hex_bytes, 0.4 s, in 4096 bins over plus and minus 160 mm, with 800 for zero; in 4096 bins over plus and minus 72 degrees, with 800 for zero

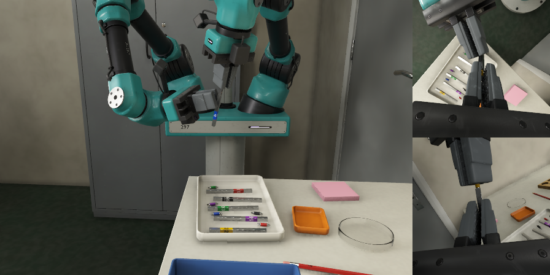R 13 152 793, 84 -22 -49, -46 20 -87, 6. L 36 106 771, -16 94 29, 87 -1 49, 5. Camera 347, 0 29 96, 100 0 0

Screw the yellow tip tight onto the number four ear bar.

800800800800800800FEE7FF801800809804D13EF6
